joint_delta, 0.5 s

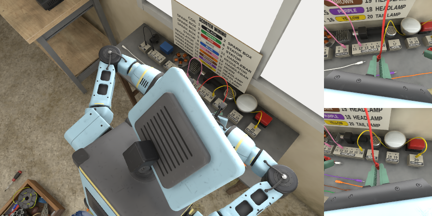R joints 105 19 -97 114 39 -81 80, 508 7 137, 65 15 -74, 33 -94 10, 10. L joints 114 47 -107 128 39 -68 74, 505 161 135, 65 -12 -75, -31 -94 -12, 10. Torso joints 449. Base. Camera 82 -174 1189, 23 35 -91, 70 -70 -10

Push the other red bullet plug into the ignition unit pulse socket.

R471431509471406446620490 L456542518538374494620490 T501 B500500500
